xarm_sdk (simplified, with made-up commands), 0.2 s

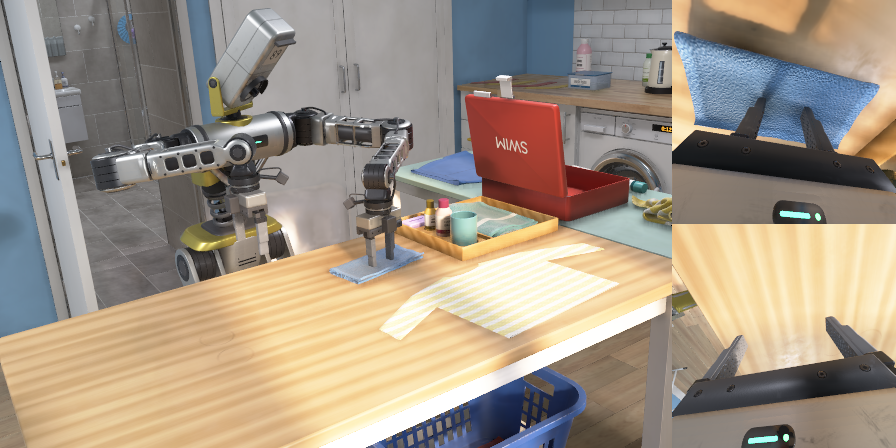R 461 -207 142, 0 0 -100, 100 -8 0, 110. L 503 121 19, 0 0 -100, -10 100 0, 50. Base. Camera 1765 -874 650, -78 54 -32, 59 81 -7
right.set_servo_cartesian([461.3, -206.9, 141.8, 179.9, -0.1, 85.5])
right.set_gripper_position(848)
left.set_servo_cartesian([502.6, 121.1, 19.1, -179.7, 0.0, -174.5])
left.set_gripper_position(386)
base.move(0.0, 0.0, 0.0)

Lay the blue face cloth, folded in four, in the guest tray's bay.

right.set_servo_cartesian([461.6, -206.9, 141.7, 179.9, -0.1, 85.5])
left.set_servo_cartesian([501.3, 121.5, 18.1, -179.7, 0.0, -174.5])
left.set_gripper_position(309)
base.move(0.0, -0.1, 0.0)
